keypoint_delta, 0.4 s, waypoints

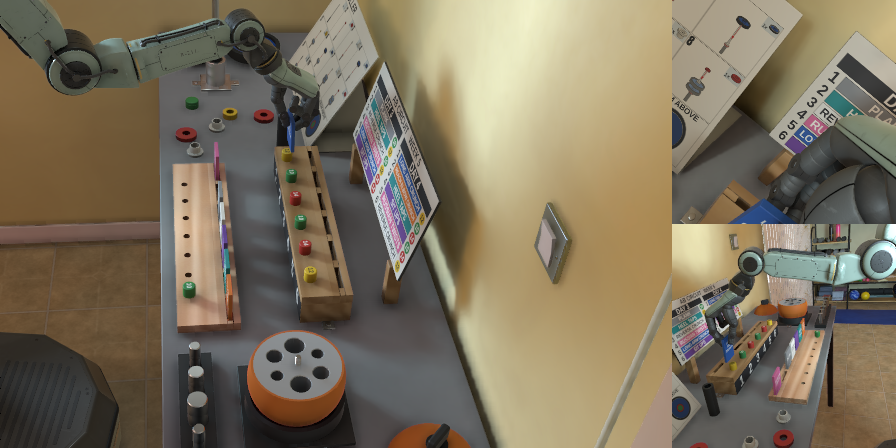R -6 1077 1659, -4 100 0, 97 4 22, 3, tips 19 45 148, 31 67 150, 8 67 150, -14 52 67. Base. Camera 1254, 5 63 77, 100 -8 0

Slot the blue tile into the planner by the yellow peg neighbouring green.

R551517511503501500494501496t502516495i498491496m499489494r500500500 B500500500
